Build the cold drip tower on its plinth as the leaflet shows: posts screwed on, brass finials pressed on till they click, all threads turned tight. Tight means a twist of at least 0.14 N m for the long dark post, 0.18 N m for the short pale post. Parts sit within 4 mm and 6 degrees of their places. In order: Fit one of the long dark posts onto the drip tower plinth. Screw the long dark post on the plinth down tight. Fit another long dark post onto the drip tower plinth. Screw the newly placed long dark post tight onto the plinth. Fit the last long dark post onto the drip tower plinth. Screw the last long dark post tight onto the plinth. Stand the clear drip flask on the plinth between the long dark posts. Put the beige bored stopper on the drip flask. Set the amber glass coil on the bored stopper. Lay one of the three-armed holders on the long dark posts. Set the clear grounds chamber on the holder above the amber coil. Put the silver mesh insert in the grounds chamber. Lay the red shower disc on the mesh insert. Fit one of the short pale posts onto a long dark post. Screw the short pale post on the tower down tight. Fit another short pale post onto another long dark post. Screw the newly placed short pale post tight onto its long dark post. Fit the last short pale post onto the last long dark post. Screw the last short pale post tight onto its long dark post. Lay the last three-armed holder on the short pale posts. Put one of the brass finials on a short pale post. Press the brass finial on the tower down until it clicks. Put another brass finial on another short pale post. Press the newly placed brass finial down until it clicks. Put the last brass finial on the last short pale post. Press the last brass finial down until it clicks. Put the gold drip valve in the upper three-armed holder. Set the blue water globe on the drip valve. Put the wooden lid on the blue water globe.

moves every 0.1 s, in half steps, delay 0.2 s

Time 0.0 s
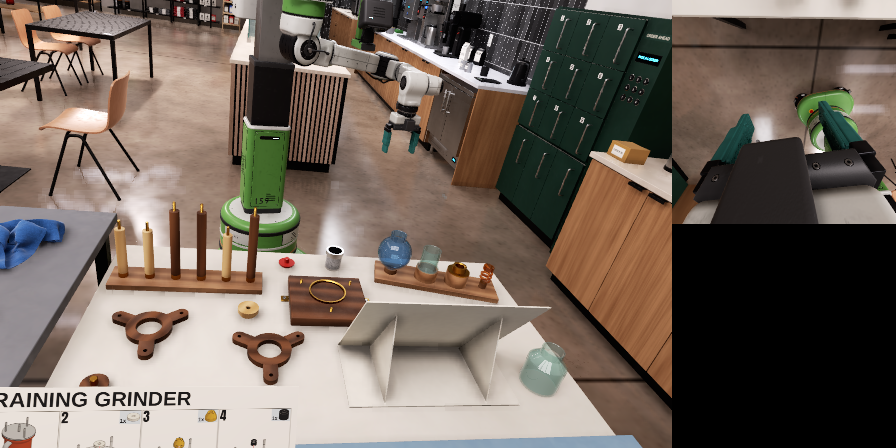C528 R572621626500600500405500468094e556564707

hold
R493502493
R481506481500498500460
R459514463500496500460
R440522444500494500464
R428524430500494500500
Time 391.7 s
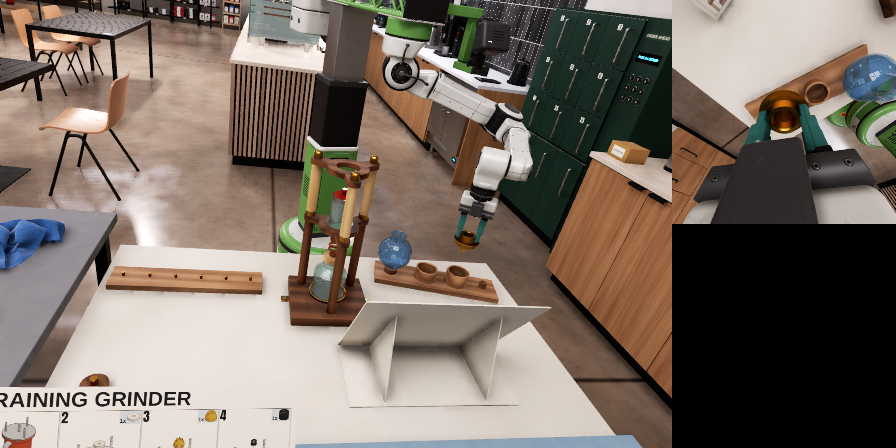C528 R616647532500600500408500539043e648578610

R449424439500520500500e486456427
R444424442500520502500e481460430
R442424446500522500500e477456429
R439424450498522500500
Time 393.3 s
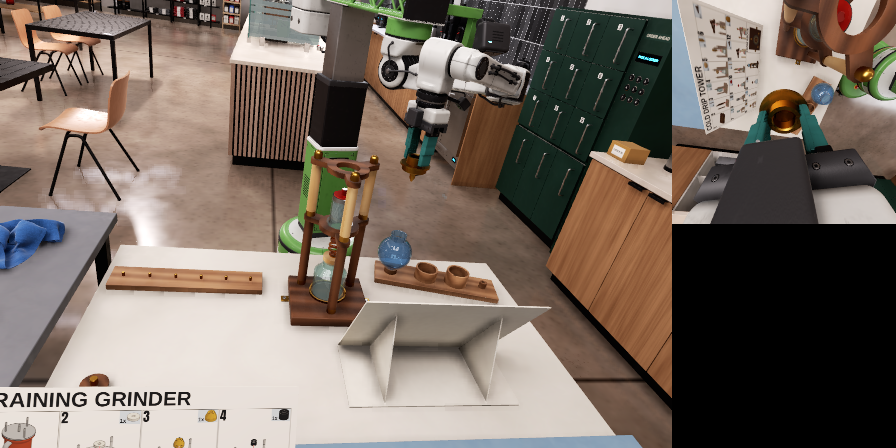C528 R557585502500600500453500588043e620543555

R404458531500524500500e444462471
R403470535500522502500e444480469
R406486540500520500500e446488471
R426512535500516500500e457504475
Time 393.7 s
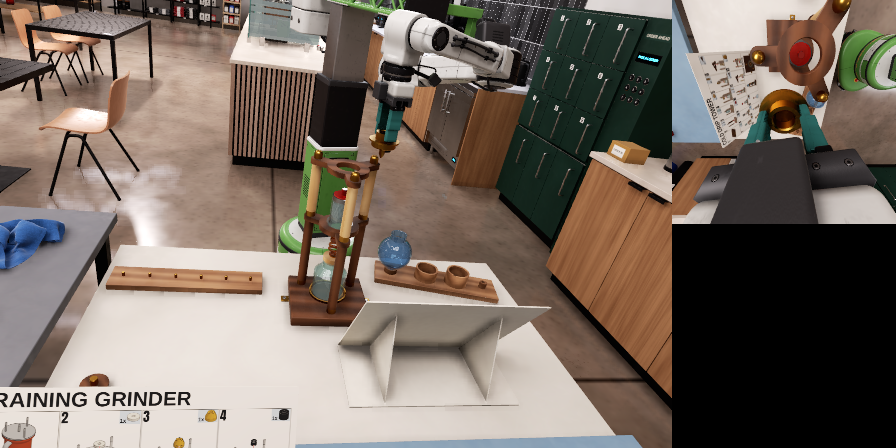C528 R536575508500600500469500595043e608533549

R447530526500512500500e473516481
R473532514500506502500e489516490
R489526506
R500512502500502500500
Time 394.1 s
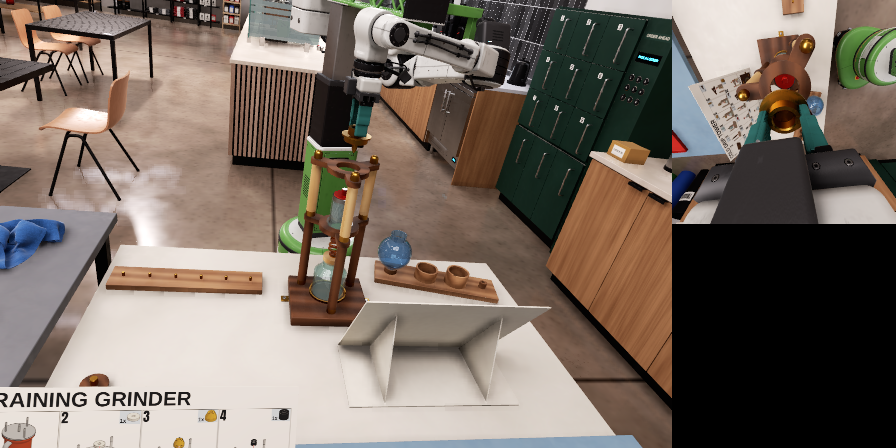C528 R522578515500600500480500598043e599532543

hold
R500498500500500500500
hold
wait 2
R500508500
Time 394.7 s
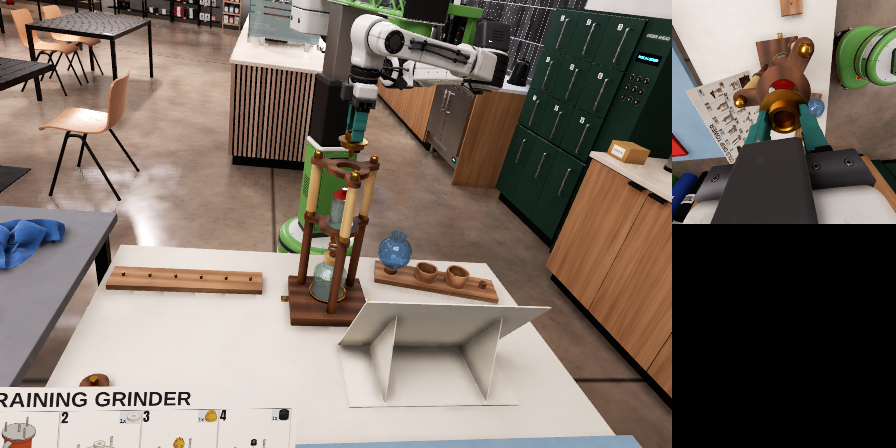C528 R522581515500600500481500598043e599534543

R498518500
R498524500
R500526500
R500528500
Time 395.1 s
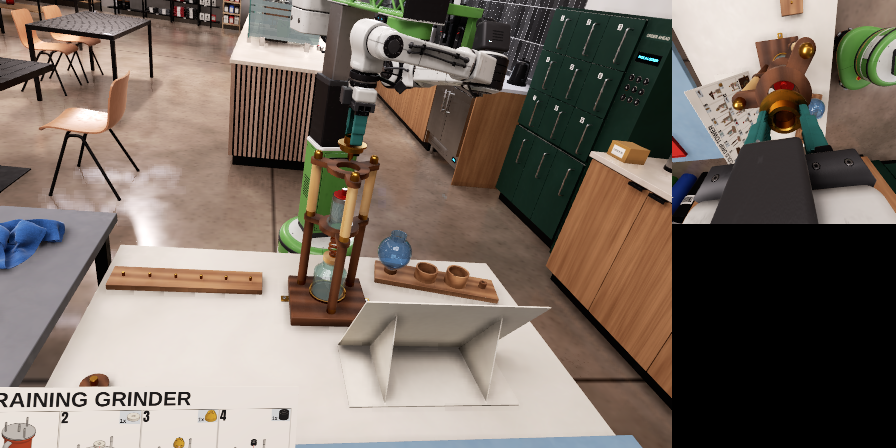C528 R521584515500600500481500598043e599536542

R500528500
R500526500
R500526500
R500526500e498512498
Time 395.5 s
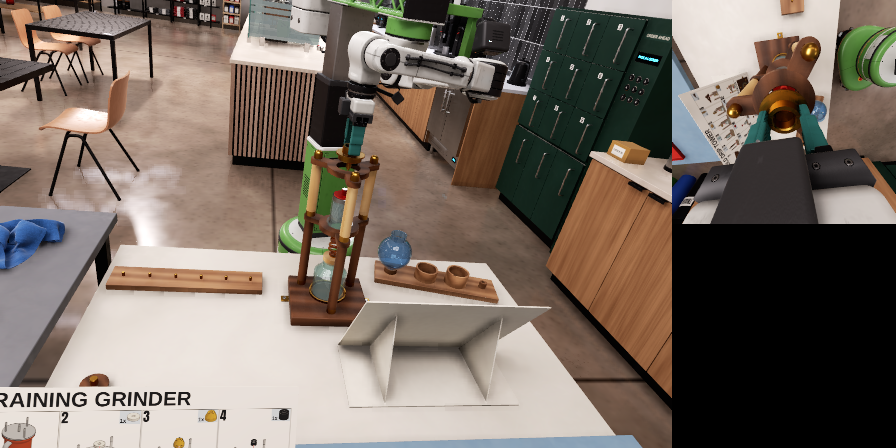C528 R521590515500600500481500598043e599540542

R500526500e502508500
R500522502
R500516502
R500508500
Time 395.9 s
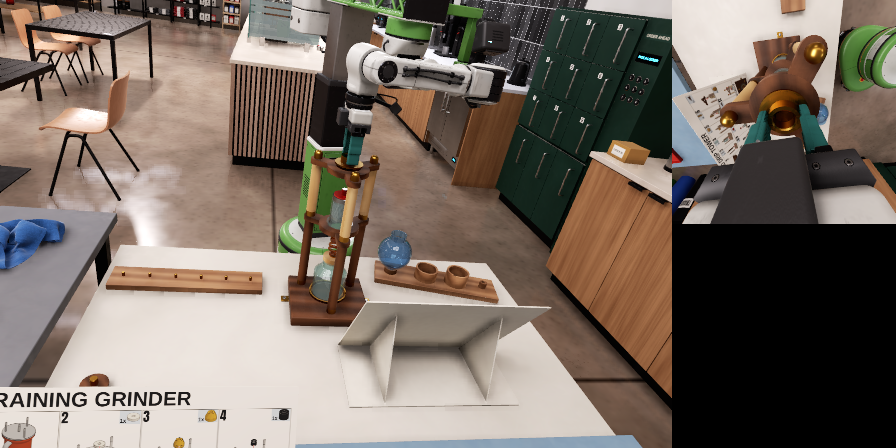C528 R521596515500600500481500598043e599542542

hold
hold
R500504500500500500517
hold
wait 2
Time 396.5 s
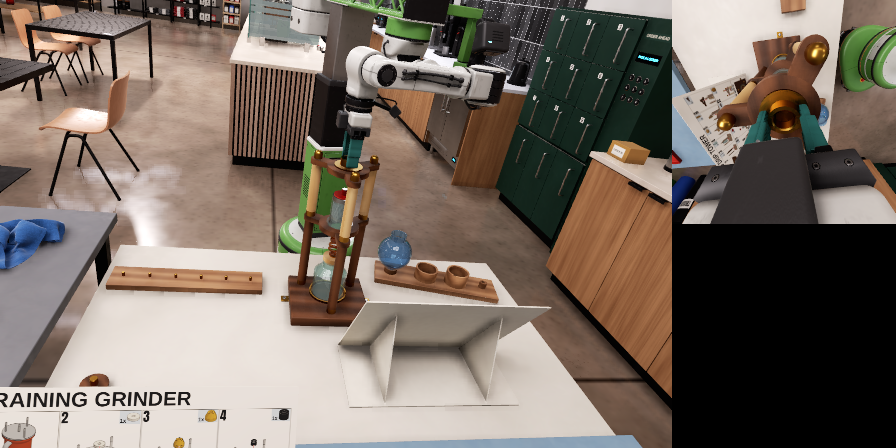C528 R521598515500600500481500598043e599544542

hold
hold
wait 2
R500484502
R502466502
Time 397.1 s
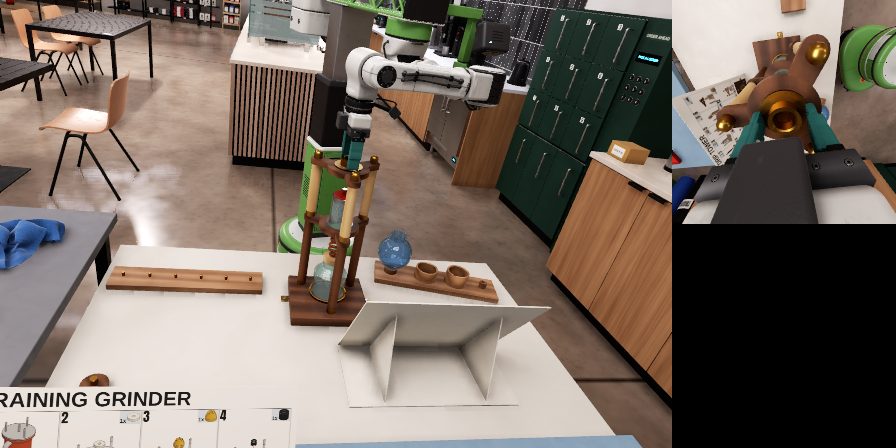C528 R521598515500600500481500598060e599544542

R507438507500498500500
R516420513500496500514e512452514
R534424528500492500500
R550448543500488500500
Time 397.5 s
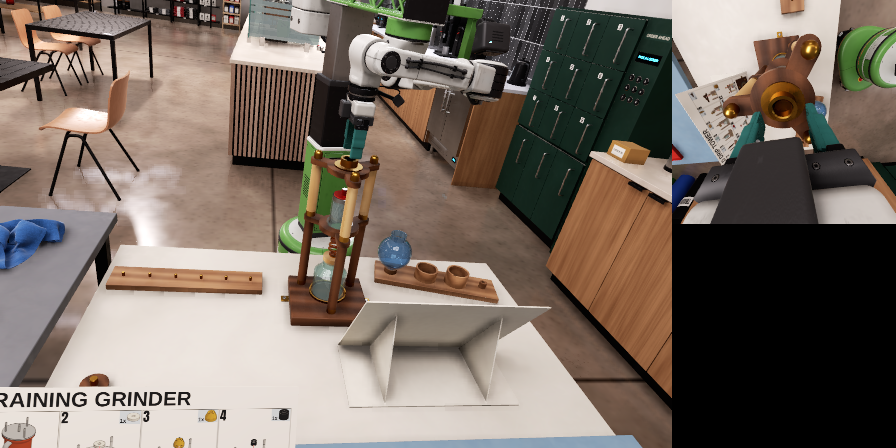C528 R522589516500600500480500598060e600541542

R564486553502484500500
R569520560502484500500e573510548
R569546560502484500500e575520553
R566560557500484498500
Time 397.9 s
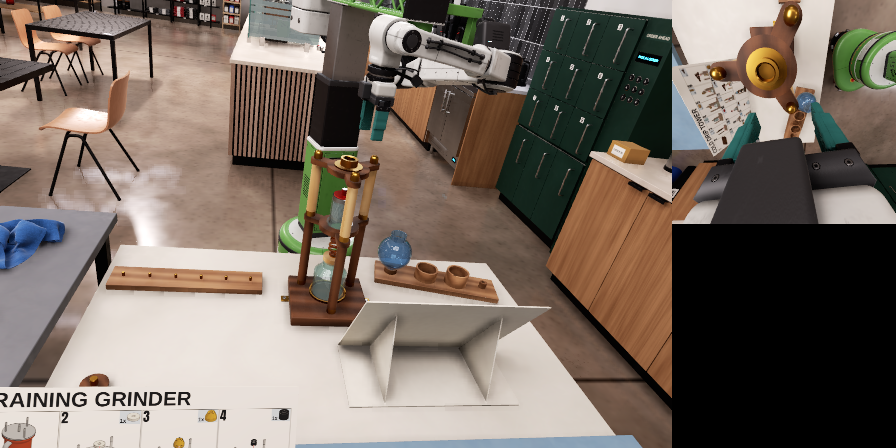C528 R534581525500600500470500596074e610534549

R562568553500486498500
R559574550502486500500
R555578547502486500500
R552580543500488500500e550544557
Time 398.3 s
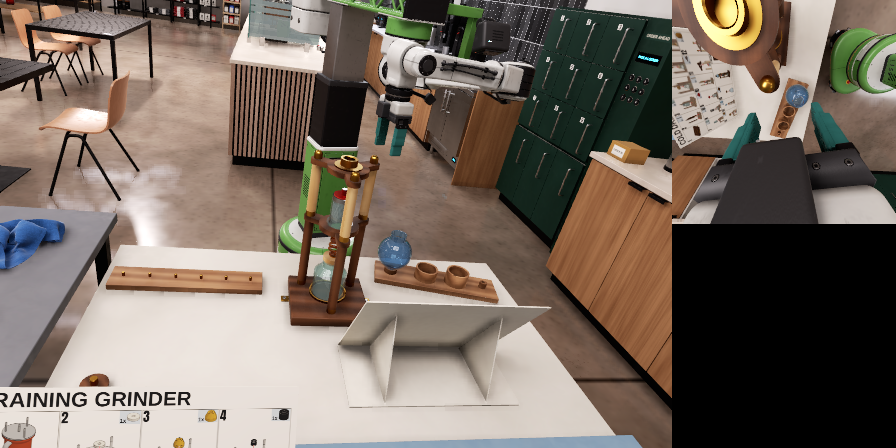C528 R548594537500600500460500592074e625541560

R548584542500490500500
R546586540500490500500
R543588537500490500500
R541590535500490500500
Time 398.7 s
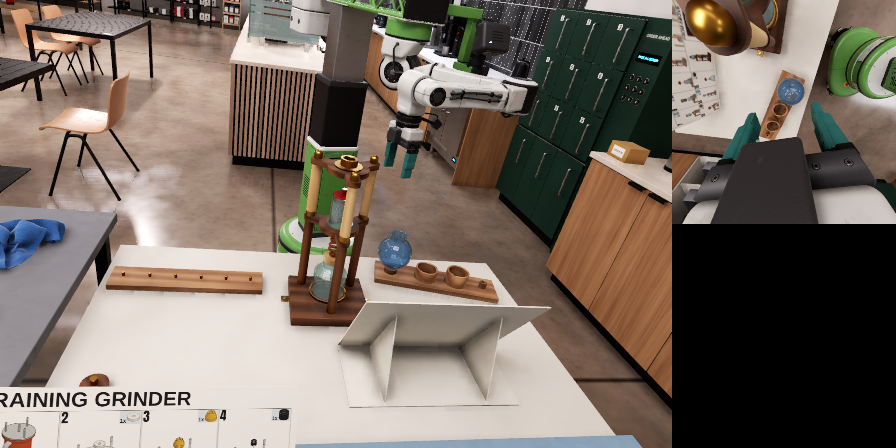C528 R559612546500600500452500588074e636552572

R537592532500490500500e523550556
R536594530500492498500e518546552
R530596525500494498500e515548547
R525594520500494500500e507550542
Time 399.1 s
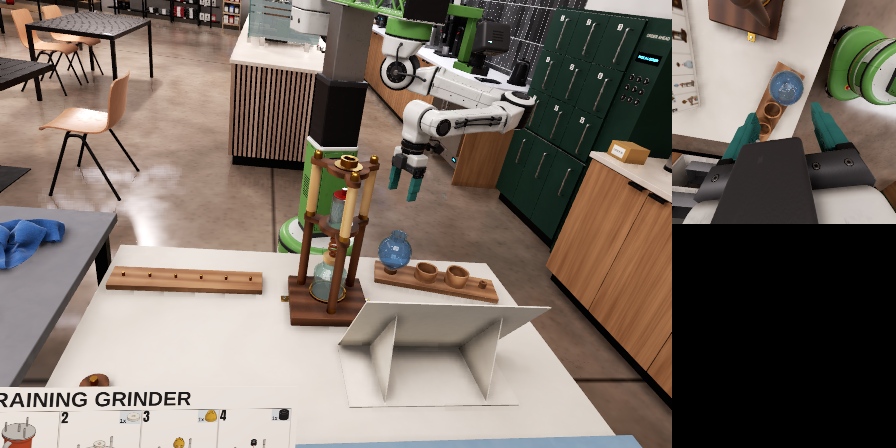C528 R568632553500600500446500584074e643564585

R518582515e503542531
R511568510500496500500
R505548505500498500500
R502528502
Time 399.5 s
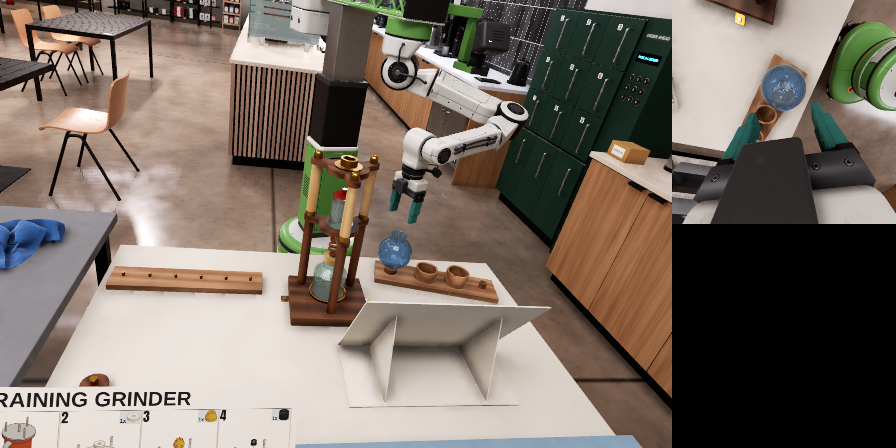C528 R573651557500600500443500582074e645574594

R500512500
hold
hold
hold
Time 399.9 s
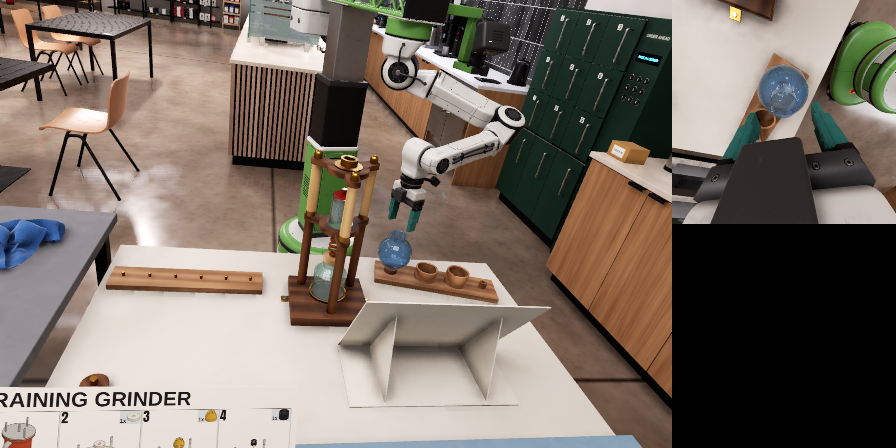C528 R573657558500600500442500582074e644578595

hold
R500514500
R502530500
R502544500
R502550500
R500544500
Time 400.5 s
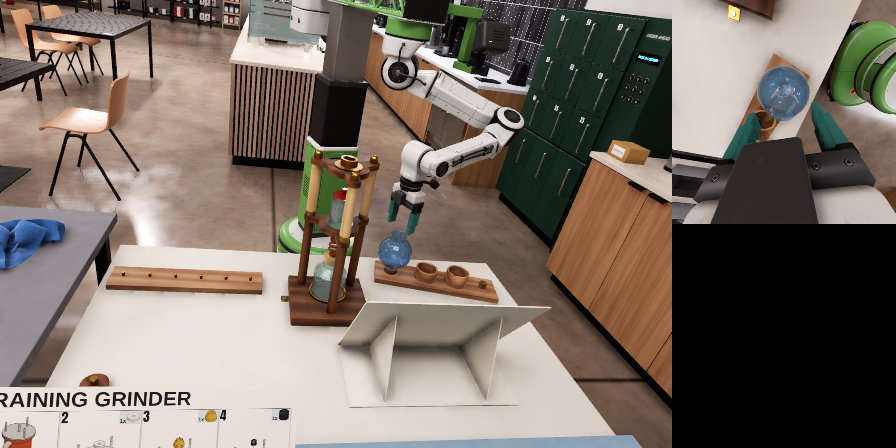C528 R573660558500600500442500582074e644580596

R500528500
R500512500
hold
hold
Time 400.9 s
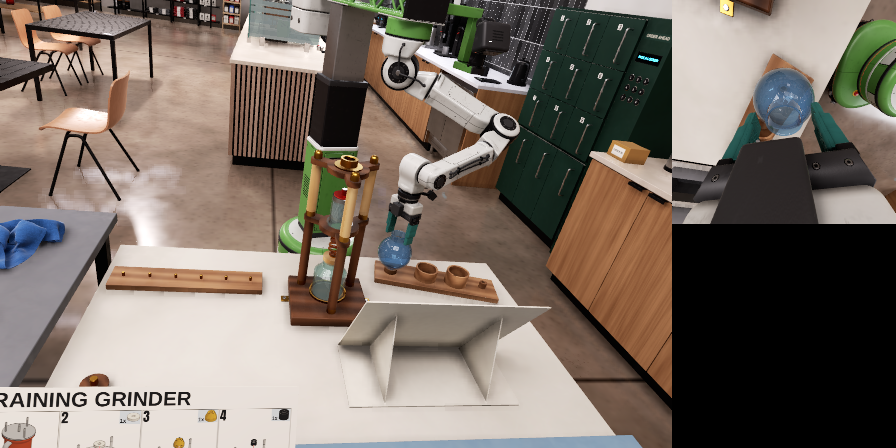C528 R573669558500600500442500582074e642585596

R500500500500500500460
R500500500500500500460
R500500500500500500460
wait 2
R500498500500500500460
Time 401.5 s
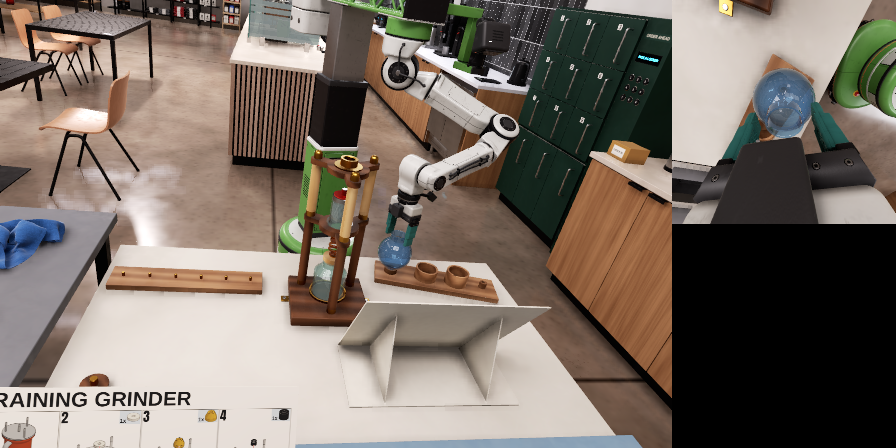C528 R574670558500600500442500582071e642585596

R500498500500500500460
R500498500500500500460
R500498500500500500490
R500498500500500500490
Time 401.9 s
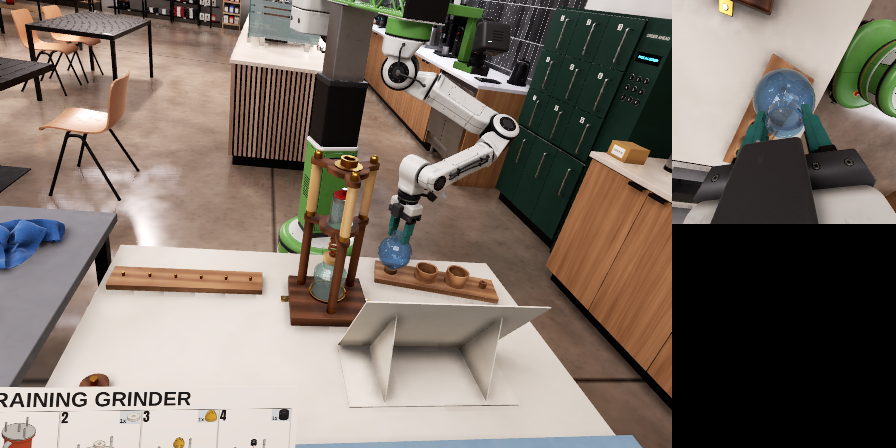C528 R574670558500600500442500582049e642585596

R500498500500500500490
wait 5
R500484502
R500466502
R500444500
R498426498
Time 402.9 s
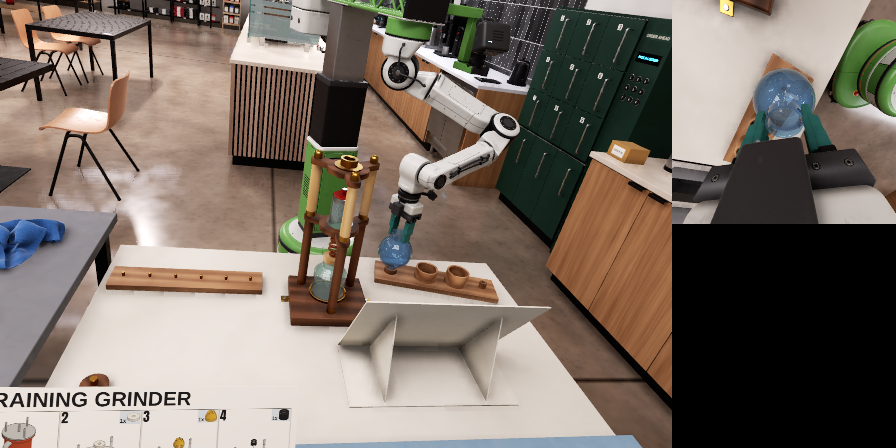C528 R574668558500600500442500582049e642585596

R500408488
R502400474e508436477
R503400458500502500500
R503402446
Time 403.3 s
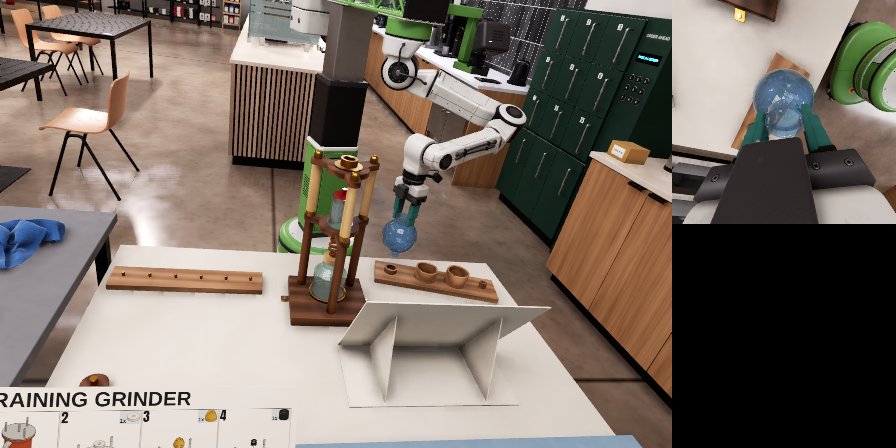C528 R574651556500600500442500582049e644577595

R502406438500502500500
R500410435498504500500e486458461
R499414433e484464461
R495414430500502500500
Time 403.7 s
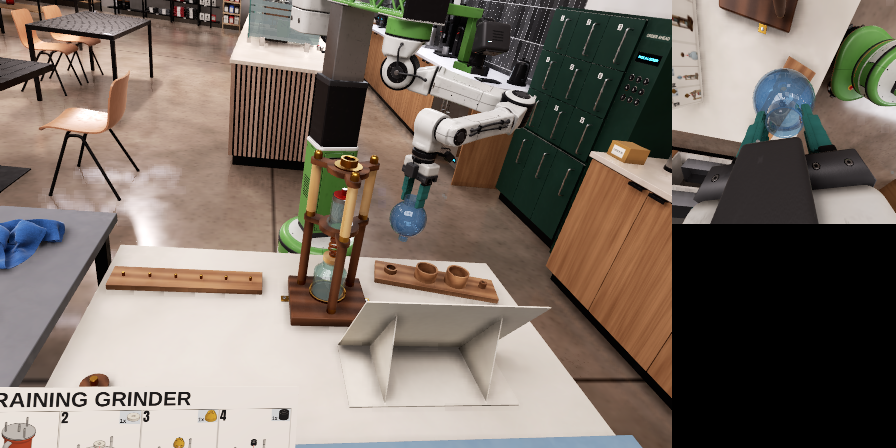C528 R574630544500600501444499583049e644564588

R491412430500504500500
R487412431
R482412434498504500500
R478412438500504500500e465448452
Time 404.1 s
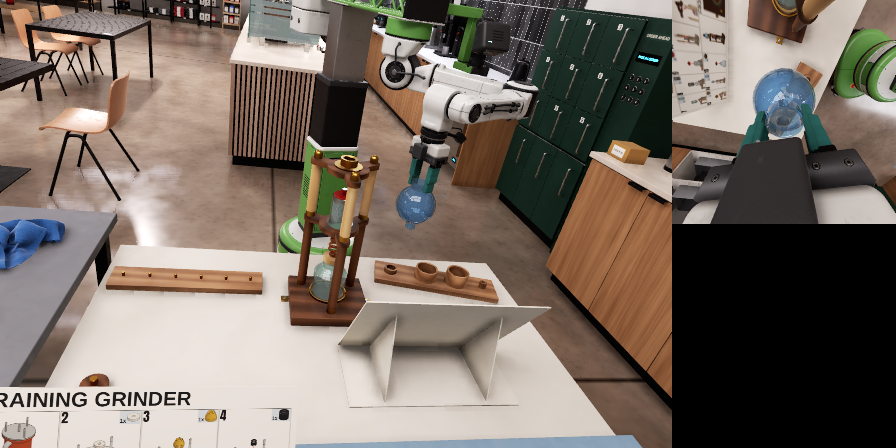C528 R573611529500600501446499584049e640555579

R469412440500504500500e458444449
R463410443498504500500e453446450
R455410450498506500500e449448451
R448412459500506500500e445450453
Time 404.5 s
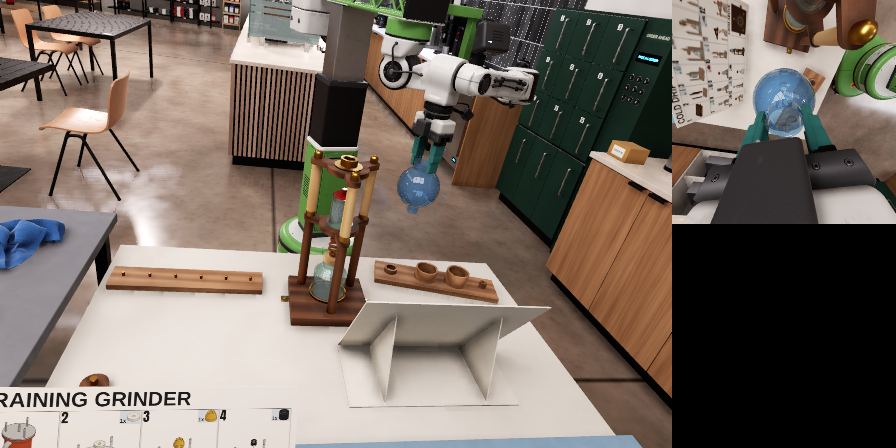C528 R567593516500600501448499586049e632544568

R438414468500504500500e442448456
R431416475498504500500
R423422486498506500500
R418426495500506500500
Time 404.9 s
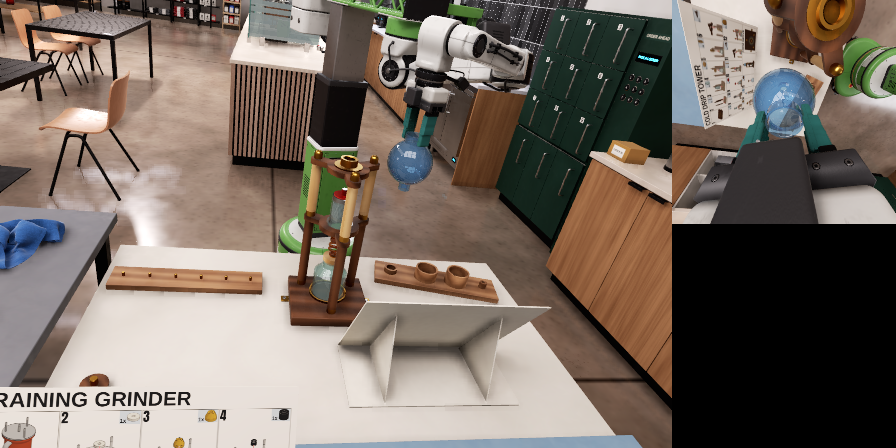C528 R555574507500600501451499587049e621533558

R412434506500504500500e430456468
R407440513498504500500e430458472
R403450521498506500500e429466474
R404464527e431474477
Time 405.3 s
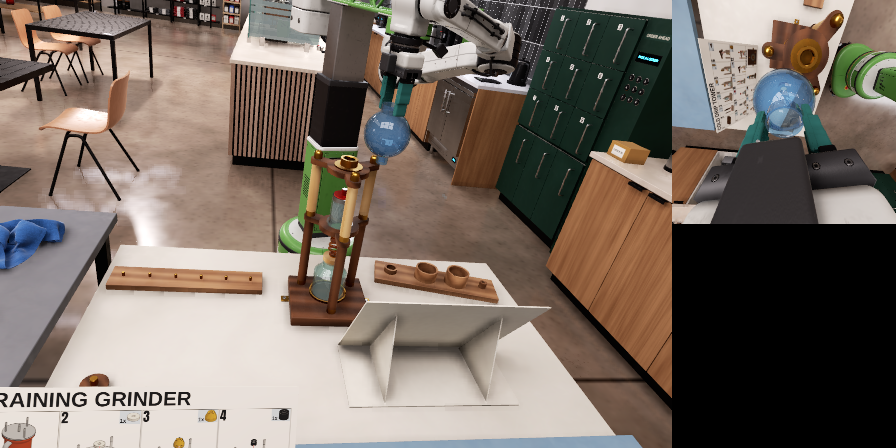C528 R537559507500600500455500589049e606524550

R416486529500504500500e442486481
R433506526e456496483
R459518516e478506488
R483520507e493510493
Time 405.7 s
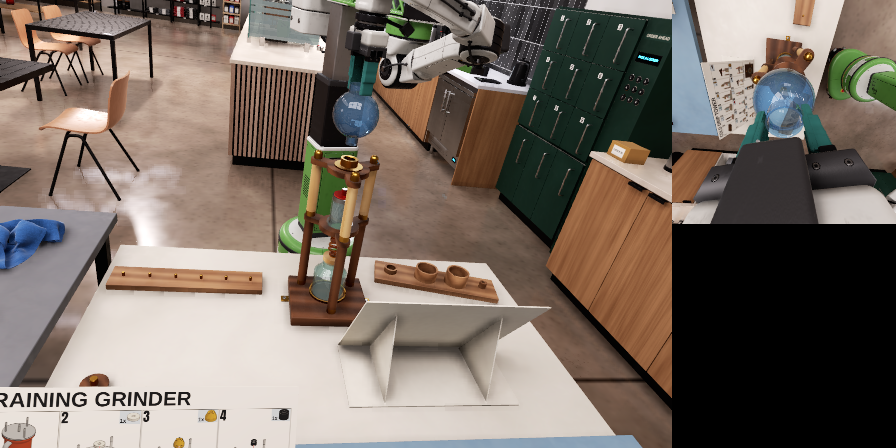C528 R518553513501600500458501591049e591518545

R498512502e502508498
Re502502500
hold
hold
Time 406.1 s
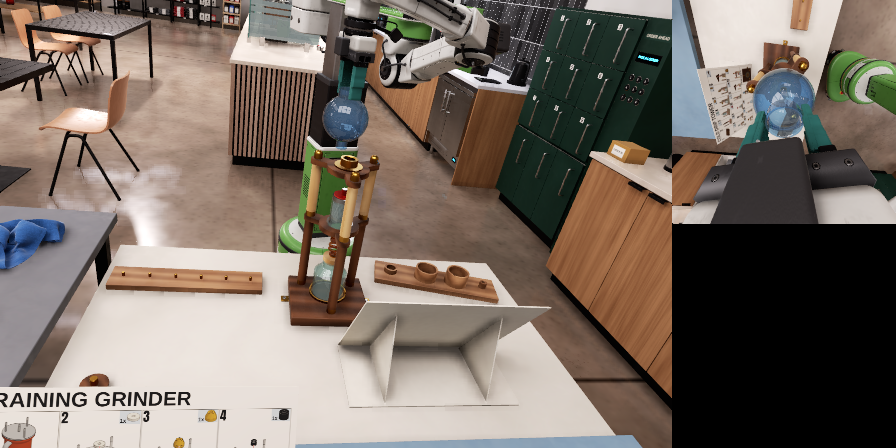C528 R514557514500600500458500591049e588519543

hold
R514502502
R530508505
R536514506502500502500
R528516504
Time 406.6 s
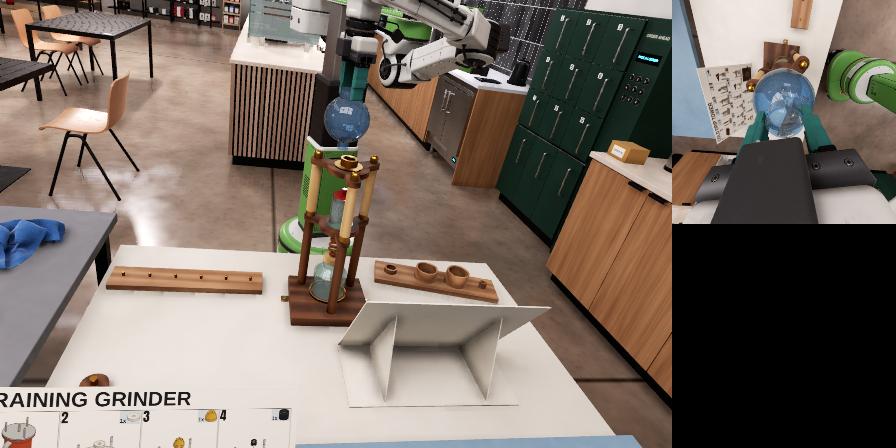C528 R516558514501600500458501591049e589520544

R516520503
R506522503e510506502
R502522502
R500522500
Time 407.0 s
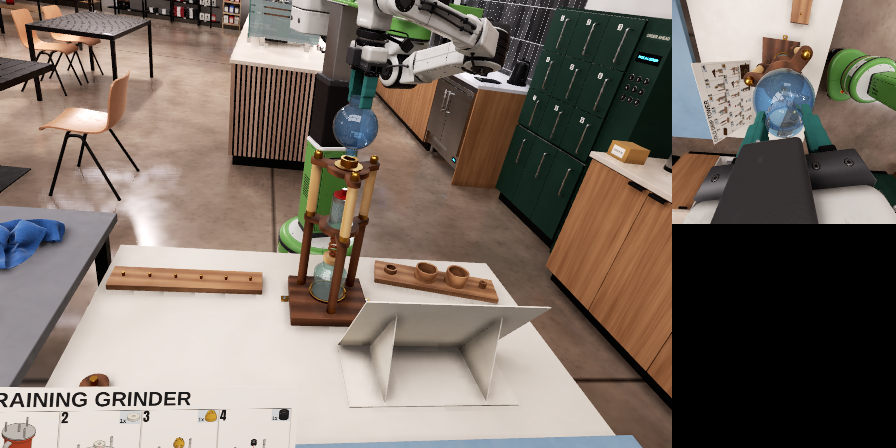C528 R521562515499600500458499591049e596523545

R500520500
R500516500
R500508500
hold
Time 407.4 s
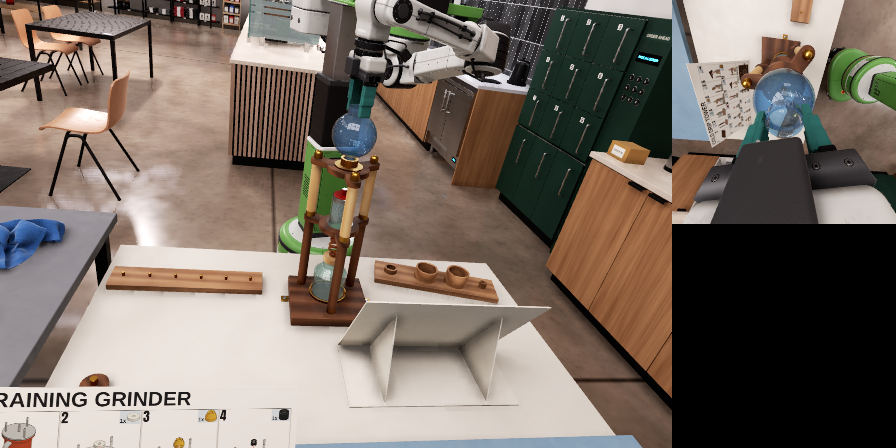C528 R521567515500600500458499591049e597525545

hold
R500500502500500500517
hold
hold
hold
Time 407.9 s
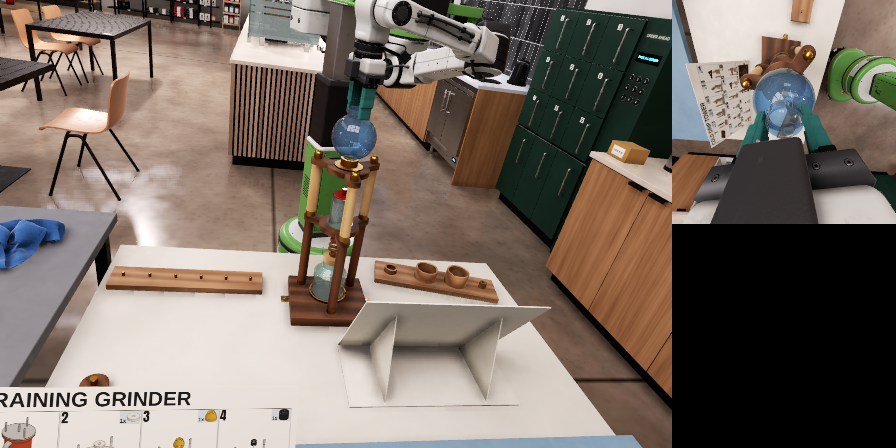C528 R521568515500600500458500591049e597526544

hold
R500500500
hold
hold
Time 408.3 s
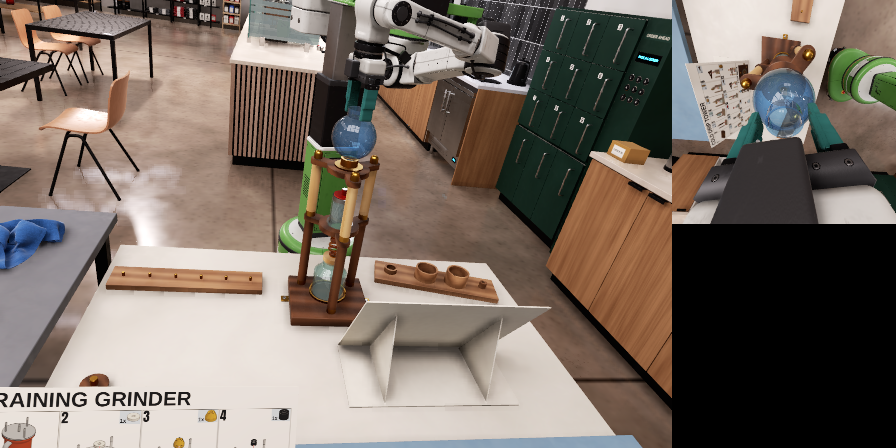C528 R522568515500600500458499591066e597526544

R500482500
R499464496500498500500
R498450489500492500500
R499448484500488500500e483466505
R498466486500490500500
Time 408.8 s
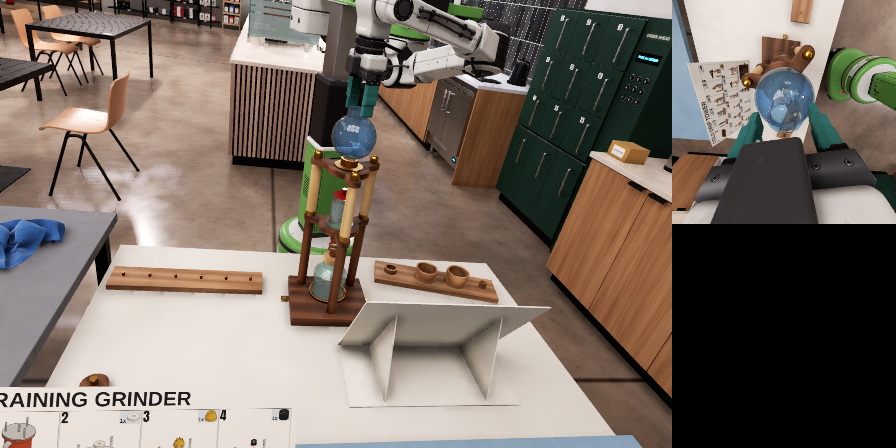C528 R522564515500600501458499591066e596524545

R498488489498492500500
R499500492
hold
hold
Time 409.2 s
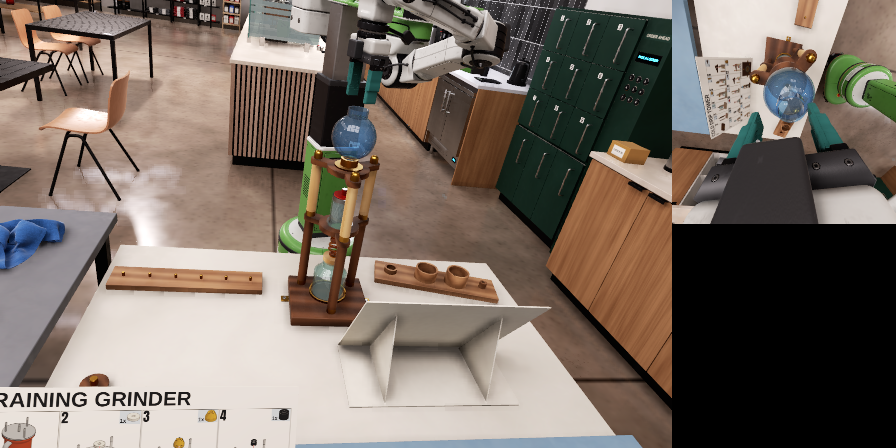C528 R521557512499600500451499587066e594520545

hold
B501499500
B504494498
B509487494
B514481492
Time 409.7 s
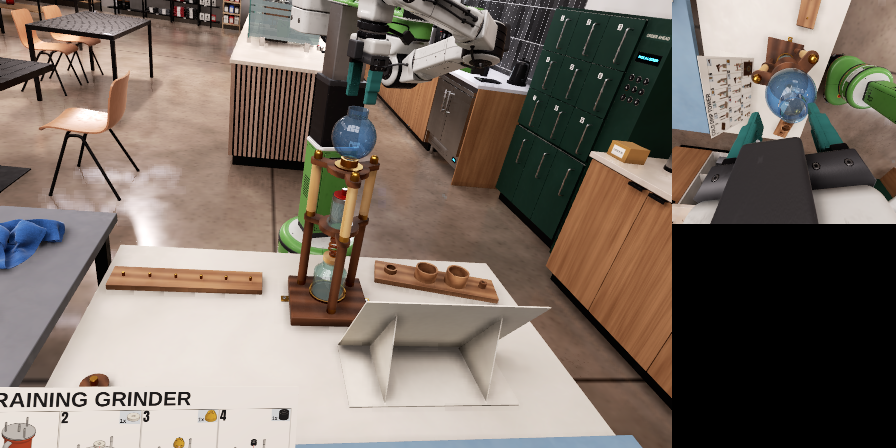C528 R521557511500600500451500587066e593520545

B518475490
B521469487
B525464484
B529459482
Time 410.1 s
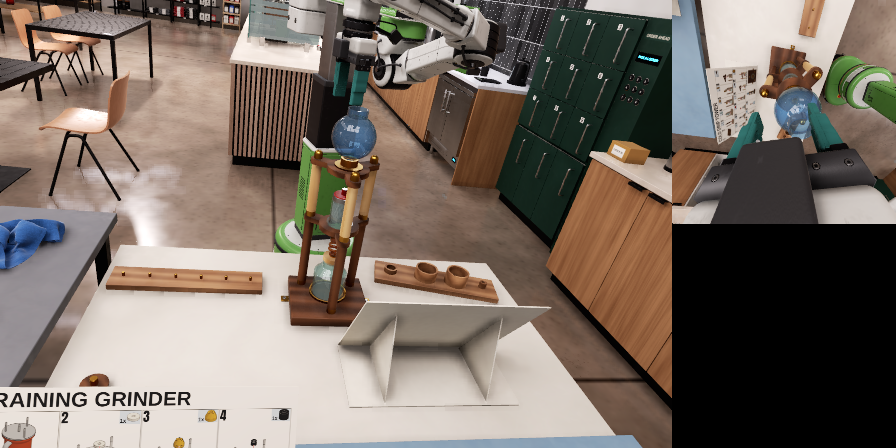C528 R511557503499600500453500588066e584520535

B531455481
B533452480
B535450479
B536449478
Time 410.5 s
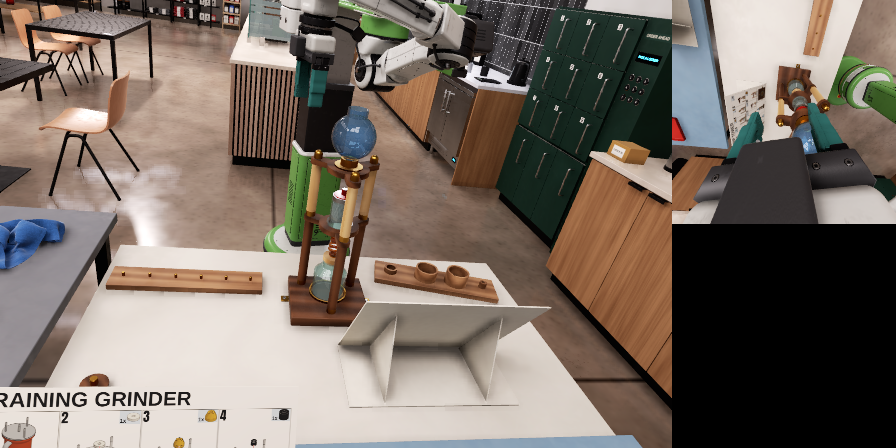C528 R488557485500600500458500591066e563520514

B535449478
R500498502 B535449479
B534451479
B532454480
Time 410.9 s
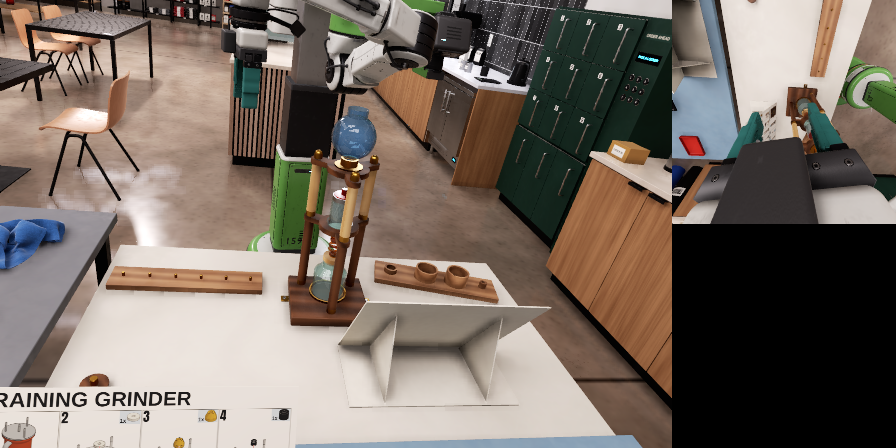C528 R459557465500600500464500593066e535520489

B530457482
B527461484
B524466485
B520472488
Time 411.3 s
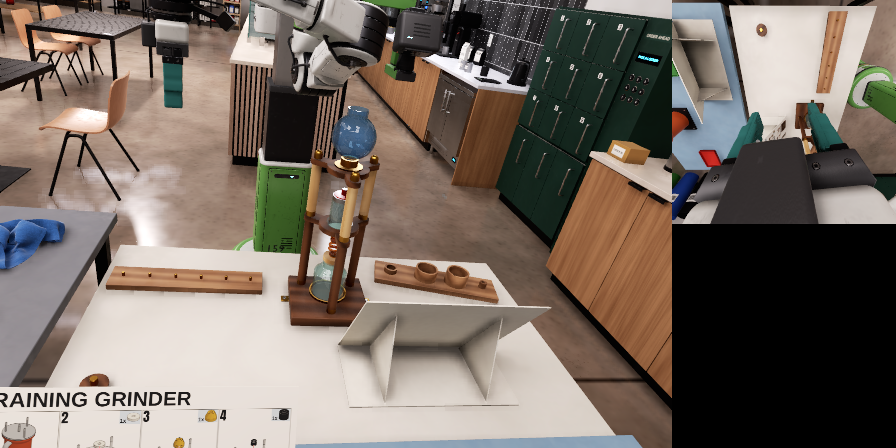C528 R431557449500600500469500595066e509520468

B515478491
B511484493
B507491496
hold
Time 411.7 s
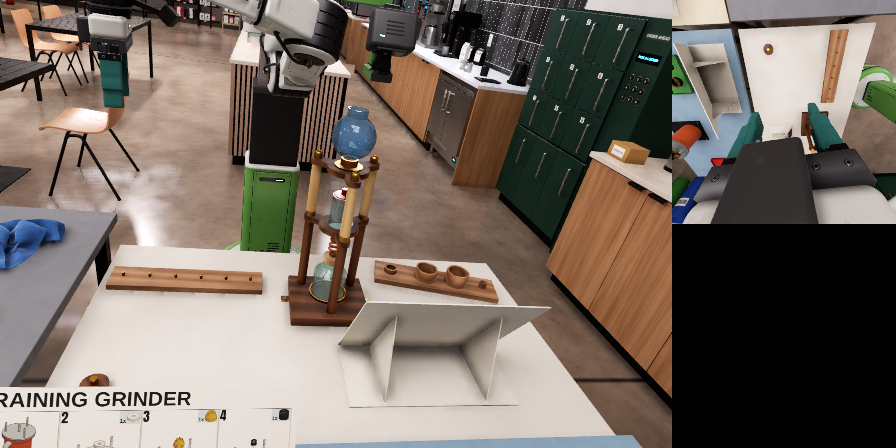C528 R413557440500600500473500596066e491520455

hold
hold
hold
hold
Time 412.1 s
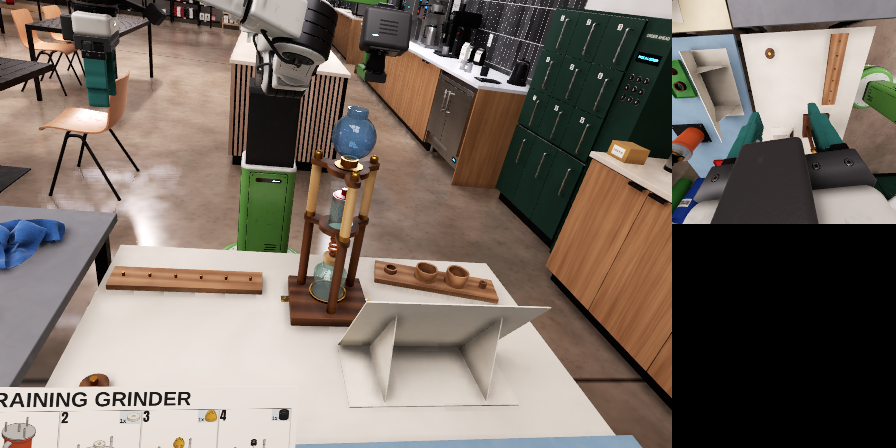C528 R409557438500600500474500597066e488520453

R498510498500498500500
R495526491500494500500
R492558485500488500500
R491584482500486500475e498540486
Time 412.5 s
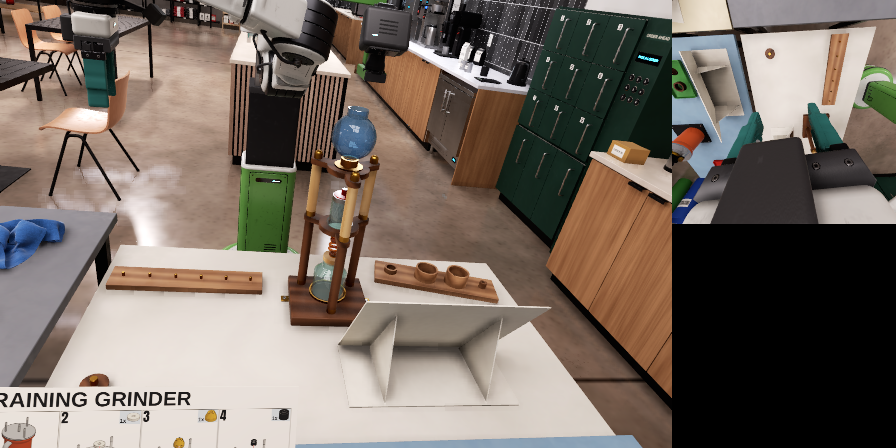C528 R409558438500600500473500596066e488520453

R489602480500486500500e498546486
R489606480500484500500
R489610480500484500500
R491610480500486500500e494558487
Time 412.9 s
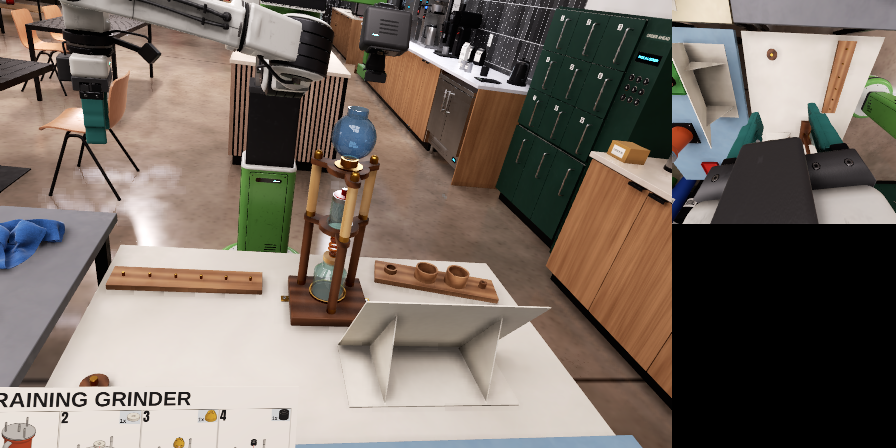C528 R407574434500600500464500593066e488528450

R491608480500486500500e493552491
R491608480498486500500
R491610482498486502500
R491608482500486502500
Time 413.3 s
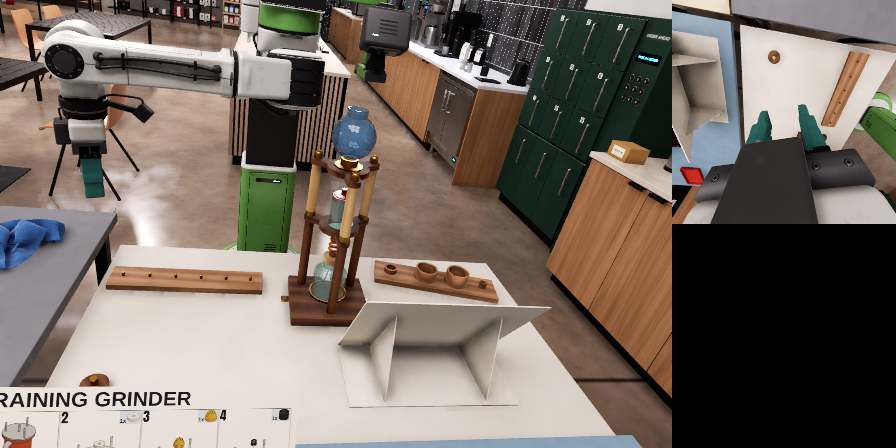C528 R405598430500600501454500589041e486540447

R491608482500488500500
R490610484500488500500e480554499
R492610485500488500500e478550500
R495608483498488500500
